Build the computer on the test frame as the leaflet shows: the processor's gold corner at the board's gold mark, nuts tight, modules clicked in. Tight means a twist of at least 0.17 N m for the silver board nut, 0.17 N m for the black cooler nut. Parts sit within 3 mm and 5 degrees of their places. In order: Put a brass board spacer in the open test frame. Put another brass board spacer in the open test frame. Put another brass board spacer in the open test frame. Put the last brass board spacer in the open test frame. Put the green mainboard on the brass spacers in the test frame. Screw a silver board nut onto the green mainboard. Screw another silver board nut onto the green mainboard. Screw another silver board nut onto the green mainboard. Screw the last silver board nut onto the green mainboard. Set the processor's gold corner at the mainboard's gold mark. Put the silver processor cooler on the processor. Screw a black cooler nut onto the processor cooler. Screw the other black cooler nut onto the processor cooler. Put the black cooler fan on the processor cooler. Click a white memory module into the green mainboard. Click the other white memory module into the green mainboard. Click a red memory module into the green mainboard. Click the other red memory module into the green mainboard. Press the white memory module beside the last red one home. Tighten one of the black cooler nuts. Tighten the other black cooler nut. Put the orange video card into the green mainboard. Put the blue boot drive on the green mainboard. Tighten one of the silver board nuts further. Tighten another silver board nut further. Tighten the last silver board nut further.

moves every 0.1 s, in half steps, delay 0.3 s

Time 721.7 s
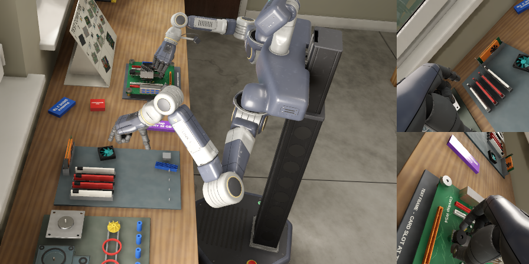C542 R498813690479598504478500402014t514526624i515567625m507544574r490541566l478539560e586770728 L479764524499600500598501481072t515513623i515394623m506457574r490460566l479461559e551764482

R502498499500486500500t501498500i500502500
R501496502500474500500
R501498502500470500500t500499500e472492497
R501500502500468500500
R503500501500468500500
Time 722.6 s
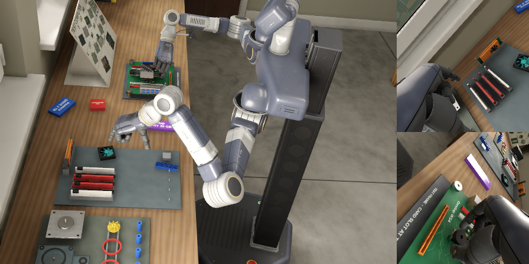C542 R498813690479598497512500401017t515525625i515569625m507544574r490541566l478539560e577769727 L479764524499600499598501481072t515513623i515394623m506457574r490460566l479461559e551764482

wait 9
Rt500506500i500495500
R500498500
hold
Rt499500500i500495500
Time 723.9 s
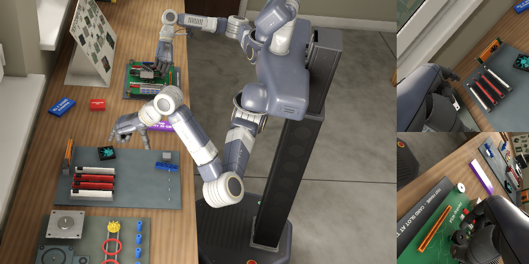C542 R498813690479598497515500401017t515525625i515569625m507544574r490541566l478539560e576769727 L479764524499600500598501481072t515513623i515394623m506457574r490460566l479461559e551764482

R501500497i500495500
Rt500499499
Rt500512497i501492498r500500499l500500499
Rt503527491i504480492m500500497r500500497l501501498
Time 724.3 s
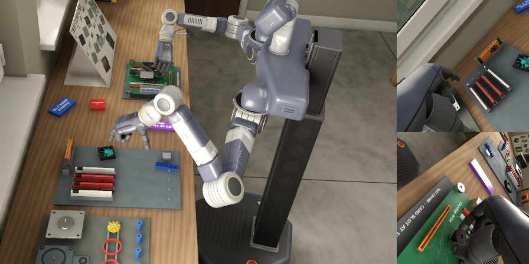C542 R498813690479598497515500401011t515528625i515564626m507544574r490541566l478539560e576769727 L479764524499600499598501481072t515513623i515394623m506457574r490460566l479461559e551764482

Rt504539483i506468483l501500497
Rt504540481i507466481m500500497r500500497l501501497
Ri506465481m500500497r500500497
Rm500500497r500500497l501500498
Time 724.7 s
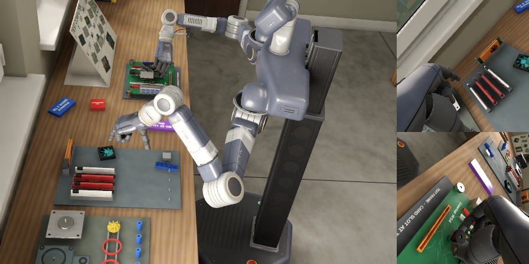C542 R498813690479598497515500401008t516529624i516561625m507544573r490541565l479539558e576769727 L479764524499600499598501481072t515513623i515394623m506457574r490460566l479461559e551764482

Ri507466481m500500497r500500497l500500498
Rt504539482m500500497l500500498
Rm500500497r500501497l500500498
hold
